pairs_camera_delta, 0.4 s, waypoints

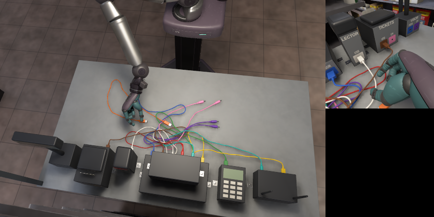R -121 60 1162, 36 85 38, -88 45 -17, 15, tips 15 26 125, 15 68 125, 6 44 74, -10 41 66, -21 39 59. Base. Camera 1950, -7 -40 -91

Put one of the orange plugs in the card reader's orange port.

position x=+101 y=-27 z=+26 rotation rx=-2.6 ry=-13.0 rz=-28.2 thumb thumb_x=+0 thumb_y=+0 thumb_z=+0 index index_x=-1 index_y=+0 index_z=+0 middle middle_x=+0 middle_y=+0 middle_z=+0 ring ring_x=+0 ring_y=+0 ring_z=+0 little little_x=-1 little_y=+0 little_z=+0 | base forward=+0 left=+0 turn_left=+0.0
